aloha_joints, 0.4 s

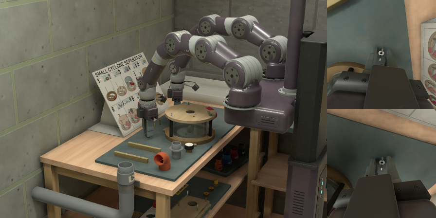R joints 9 63 18 66 0 33 -35, 535 -269 32, 0 0 -100, 43 -90 0, 26. L joints -20 70 10 64 1 37 79, 532 14 33, -1 -1 -100, 86 -51 0, 23. Torso joints 799. Base. Camera -494 1801 876, 44 -83 -34, -88 -47 0
[-0.351, 1.214, 0.168, 1.115, 0.012, 0.648, 1.380, 0.25, 0.165, 1.091, 0.322, 1.156, -0.001, 0.573, -0.605, 0.28, 0.799, 0.000, 0.000, 0.000]

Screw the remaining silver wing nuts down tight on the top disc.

[-0.350, 1.226, 0.171, 1.109, 0.013, 0.637, 1.379, 0.25, 0.166, 1.105, 0.324, 1.148, -0.001, 0.564, -0.605, 0.28, 0.799, 0.000, 0.000, 0.000]
